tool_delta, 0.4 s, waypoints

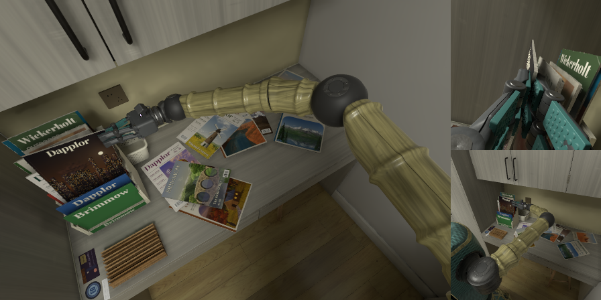R -397 553 433, -85 -4 -52, -52 3 85, 3. Base. Camera 909, -6 83 56, 100 7 0

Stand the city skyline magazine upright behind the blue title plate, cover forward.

R465500510500496500497 B500500500
